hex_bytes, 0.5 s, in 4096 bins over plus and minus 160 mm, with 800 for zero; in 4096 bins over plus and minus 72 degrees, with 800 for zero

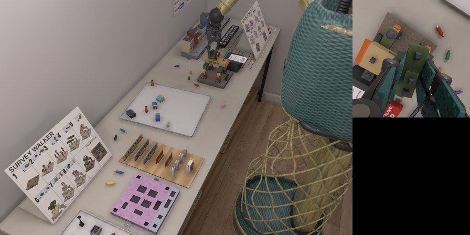R 227 980 1730, -1 100 0, -99 -1 17, 27. Base. Camera 1188, 0 66 75, 100 -1 0

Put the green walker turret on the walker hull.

6756F28848077FF993FFF800800800
